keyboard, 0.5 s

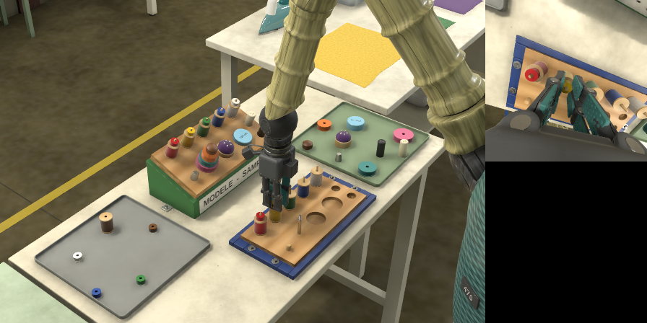R 78 1119 1347, 0 100 0, 56 0 83, 16. Base. Camera 1204, 0 60 80, 100 0 0

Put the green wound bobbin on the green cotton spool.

> r1 z11
